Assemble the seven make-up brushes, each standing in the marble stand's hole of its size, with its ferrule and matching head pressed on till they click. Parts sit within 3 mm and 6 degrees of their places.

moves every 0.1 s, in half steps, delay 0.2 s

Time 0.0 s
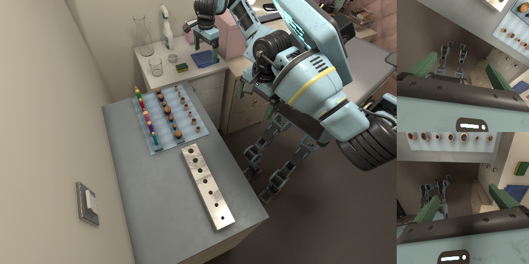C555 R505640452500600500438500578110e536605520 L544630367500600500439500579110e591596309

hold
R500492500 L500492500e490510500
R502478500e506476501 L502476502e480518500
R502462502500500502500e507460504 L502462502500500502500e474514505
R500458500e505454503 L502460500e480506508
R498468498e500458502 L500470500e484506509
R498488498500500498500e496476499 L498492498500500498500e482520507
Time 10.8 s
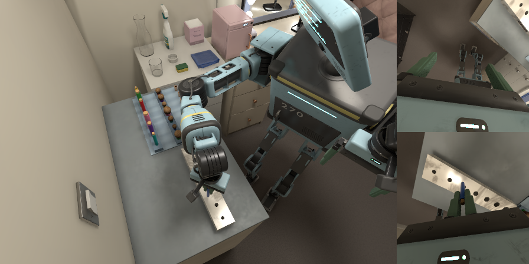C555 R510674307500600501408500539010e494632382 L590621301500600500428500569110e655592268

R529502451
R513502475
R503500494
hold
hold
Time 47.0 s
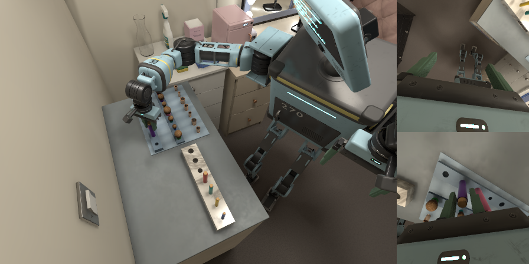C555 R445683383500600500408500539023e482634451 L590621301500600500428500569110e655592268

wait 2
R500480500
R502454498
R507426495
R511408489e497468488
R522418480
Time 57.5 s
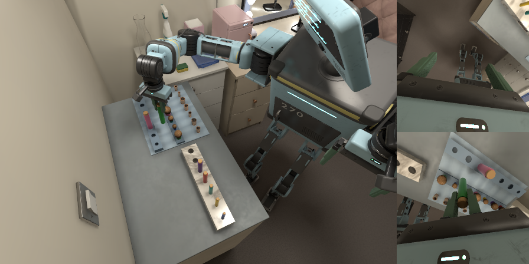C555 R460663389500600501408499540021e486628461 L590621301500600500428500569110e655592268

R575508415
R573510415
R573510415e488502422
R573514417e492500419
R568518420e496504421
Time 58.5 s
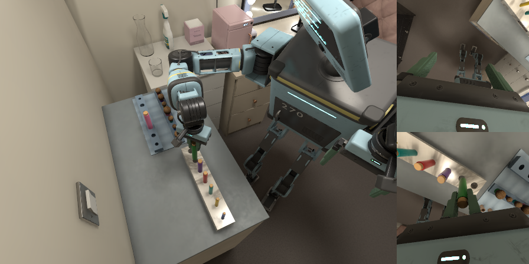C555 R495670349500600500408500539021e480630425 L590621301500600500428500569110e655592268

hold
R498506502
R496514502
R498520500
R500524500
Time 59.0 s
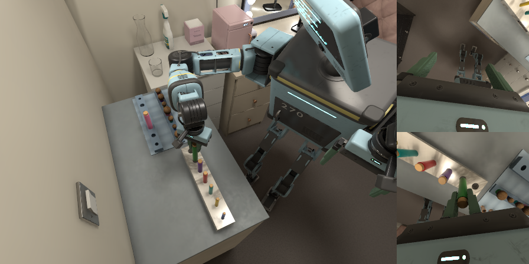C555 R495671349500600500408500540021e480631424 L590621301500600500428500569110e655592268

R500530500
R500536500
R500532500
R500524500
R500514500
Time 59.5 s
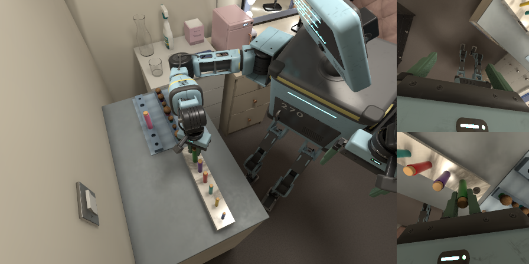C555 R495679349500600500408500540021e480634425 L590621301500600500428500569110e655592268

hold
hold
R500502500500500500518
hold
hold
hold
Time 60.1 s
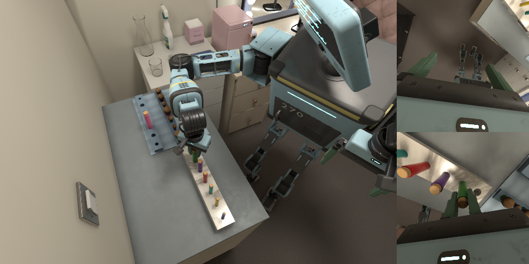C555 R495681349500600500408500539023e480636425 L590621301500600500428500569110e655592268

hold
hold
R500480500
R500458500
R500442500
R496438504e498468500
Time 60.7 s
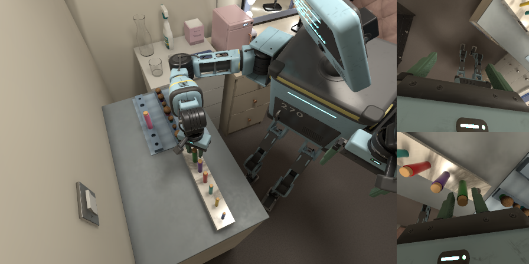C555 R495679349500600500408500540039e480635425 L590621301500600500428500569110e655592268

R476448520
R454464538
R434480556
R423490567
R416496572
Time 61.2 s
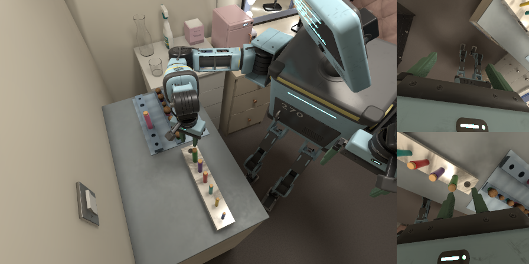C555 R488666355500600500408500539039e479629429 L590621301500600500428500569110e655592268

R416498572
R419496570e510492559
R417496570
R417498570
R419504568
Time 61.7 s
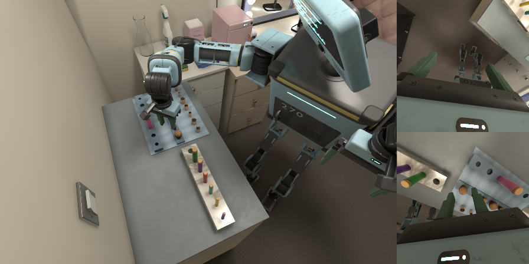C555 R465664374500600500408500539039e481629446 L590621301500600500428500569110e655592268

R419508568
R423510565
R441512550
R460514534
R482510516
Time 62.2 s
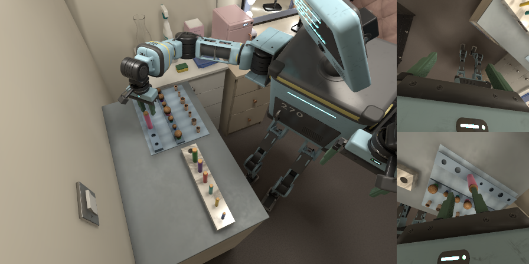C555 R443666392500600500408500540039e484629455 L590621301500600500428500569110e655592268

hold
hold
hold
hold
R498514498
R498532498
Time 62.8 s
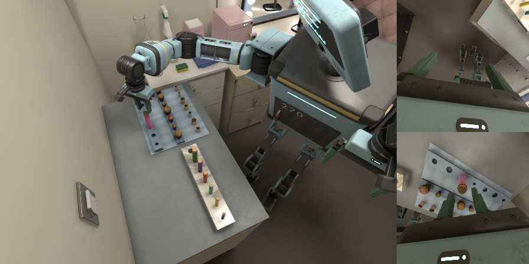C555 R440668395500600500408500539039e484629457 L590621301500600500428500569110e655592268

R500548498e502506504
R500556500e505506511
R500544500
R500528500
R500512500
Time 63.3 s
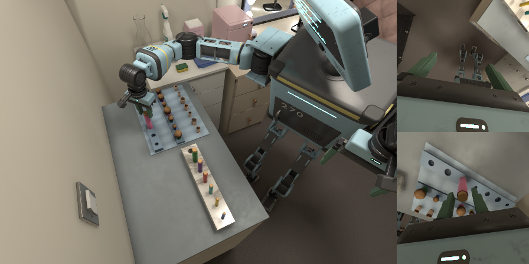C555 R440677394500600500408500539039e484631458 L590621301500600500428500569110e655592268

hold
hold
R500498500500500500462
hold
hold
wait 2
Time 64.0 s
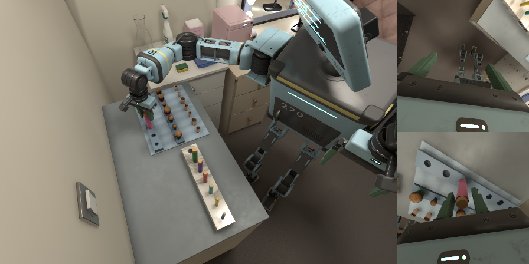C555 R440681395500600500408500540039e485632458 L590621301500600500428500569110e655592268

hold
hold
hold
R500480498
R500454498
R504424496
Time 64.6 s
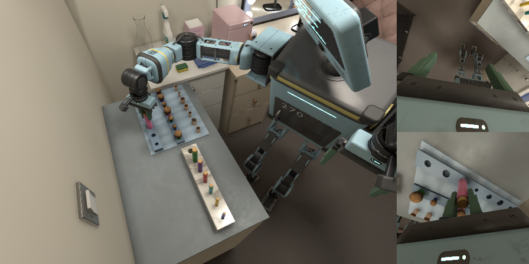C555 R440681395500600500408500540023e485632458 L590621301500600500428500569110e655592268

R513408491
R528420481
R543446470
R563476456
R578498443e497496490
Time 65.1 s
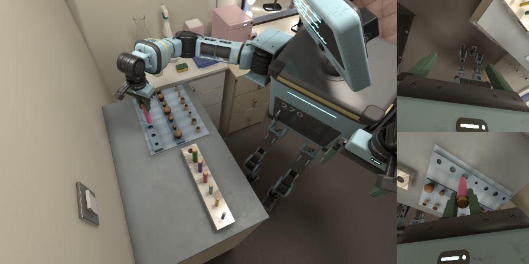C555 R443662392500600500408500540023e484627456 L590621301500600500428500569110e655592268

R589516438
R593522437
R591526437
R589526436
R589526436
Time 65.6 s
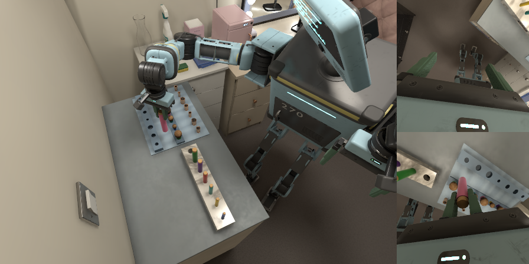C555 R464662378499600500408499540023e482627451 L590621301500600500428500569110e655592268

R584526440e493506453
R567520454
R547514469
R523508486
hold
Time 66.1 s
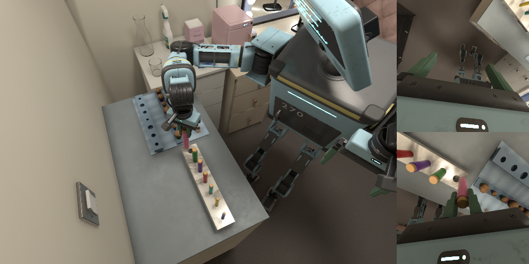C555 R487668362499600500408499539023e480629438 L590621301500600500428500569110e655591268

R500498500
hold
hold
R498506500
R498514500
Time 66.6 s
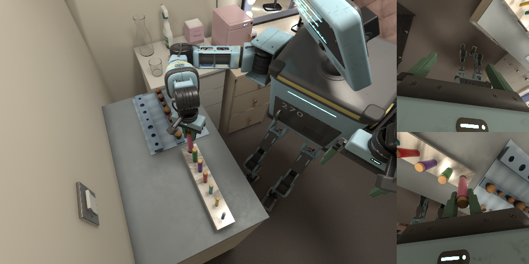C555 R490669361500600500408500540023e480630436 L590621301500600500428500569110e655592268

R498520500
R498524500
R500532500
R500536500
R500532500
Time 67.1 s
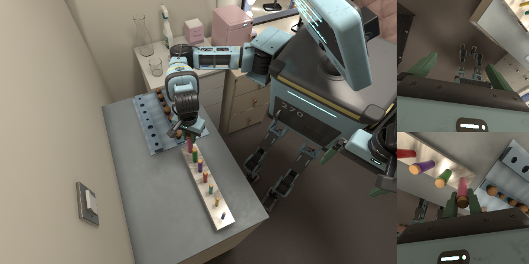C555 R490674361500600500408500539023e480632437 L590621301500600500428500569110e655592268

R500524500
R500512500
hold
hold
R500502500500500500515
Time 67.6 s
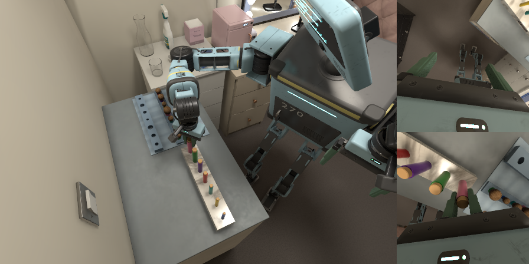C555 R490680360500600500408500539023e480635437 L590621301500600500428500569110e655592268

hold
hold
hold
hold
hold
R500480500
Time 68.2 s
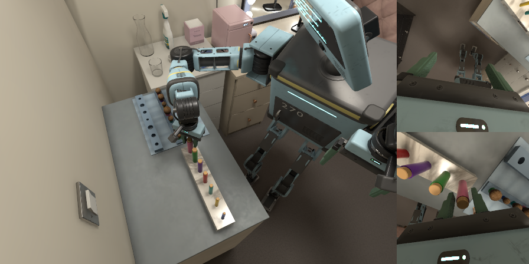C555 R490680360500600500408500539038e480635437 L590621301500600500428500569110e655592268

R500458500
R500436502
R497426508e498466502
R495446530
R491476553
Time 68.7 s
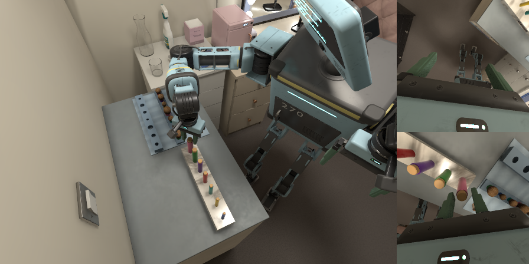C555 R490672361500600500408500540038e480632437 L590621301500600500428500569110e655592268

R484502579
R480522597
R480530603
R480532603
R478534602
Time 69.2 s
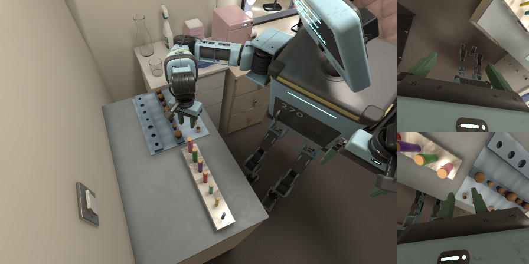C555 R486667377500600500408500539038e483629453 L590621301500600500428500569110e655592268

R478534602
R480534604
R480534603
R480534603
R480534604e571486569
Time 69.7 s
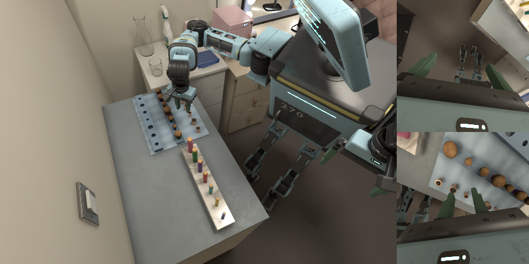C555 R480676405500600500408500539038e497628481 L590621301500600500428500569110e655592268

R480534604e570486559
R478534602500500500491e566484549
R480534601e560484540
R481530595e553486531
R486524577e540490522
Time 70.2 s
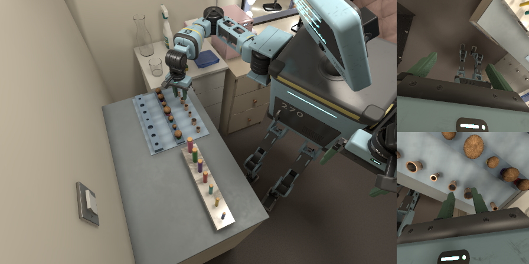C555 R474686434500600500408501539032e516623499 L590621301500600500428500569110e655592268

R491516551
R493508525
hold
hold
hold
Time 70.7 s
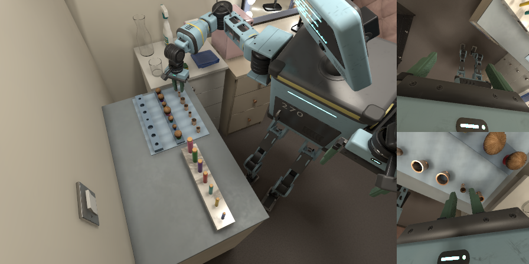C555 R471692451500600500408501539029e526621504 L590621301500600500428500569110e655592268

R500518498
R500534498
R500536500
R500528500
R502516500
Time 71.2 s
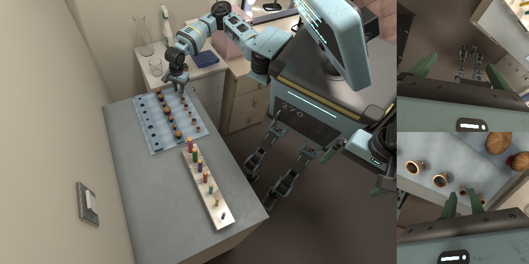C555 R471696451500600500408500539029e525621503 L590621301500600500428500569110e655592268

hold
hold
R500500500500500502472
hold
hold
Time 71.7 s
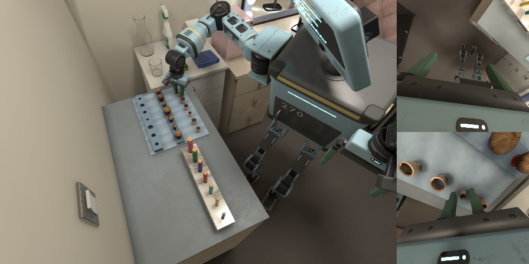C555 R471699451500600500408500539028e524621503 L590621301500600500428500569110e655592268

hold
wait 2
R500480498
R501458492
R509442469e500504500
R518438443500500498500e485508492
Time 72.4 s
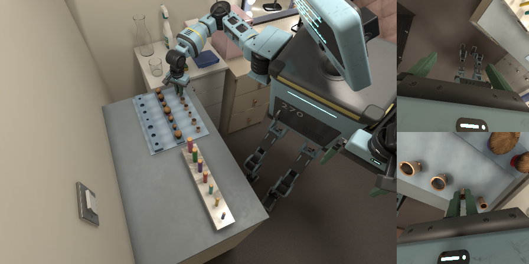C555 R471698451500600500408500539013e524621503 L590621301500600500428500569110e655592268

R524444420e464512480
R528456404
R528464398
R530466398
R532466399
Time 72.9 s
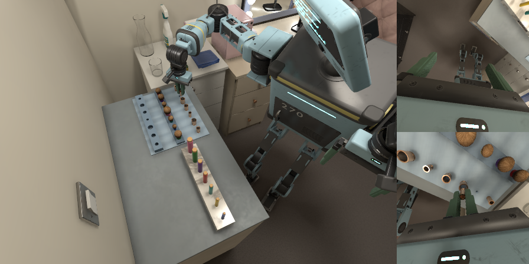C555 R477682431500600500408500539013e514623497 L590621301500600500428500569110e655592268

R532466399
R530466398
R530466396
R530466396e433510405
R530468398
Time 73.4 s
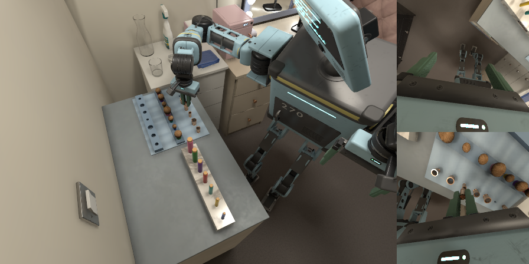C555 R486672404500600500408500539013e494628477 L590621301500600500428500569110e655592268

R532470399
R532476397
R533480395
R533486395e475496385
R533492395e487486386
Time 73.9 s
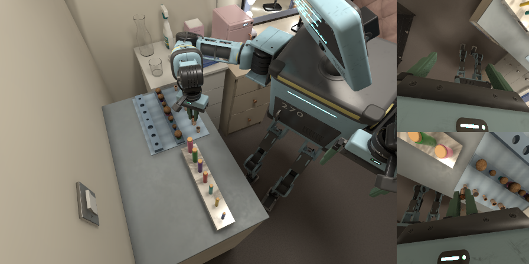C555 R494665379500600500408500539013e483629453 L590621301500600500428500569110e655592268

R533498395e497476391
R533502393498500500500e505476394
R530510396
R531510395
R533510395
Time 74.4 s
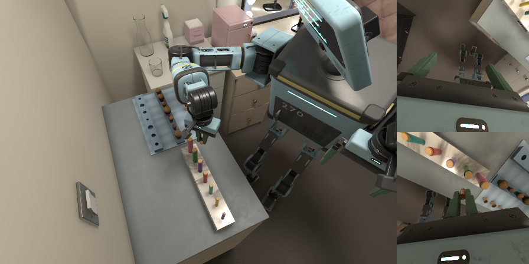C555 R503663350500600501408500539013e480625422 L590621301500600500428500569110e655592268

R533510395
R530510396
R531512395e546494406
R531514395e553492407
R530516396
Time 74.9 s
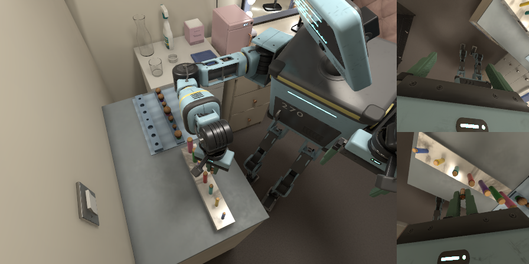C555 R512665321500600501408500539013e488626394 L590621301500600500428500569110e655592268

R528518404
R521520426
R513516451
R504510476
hold
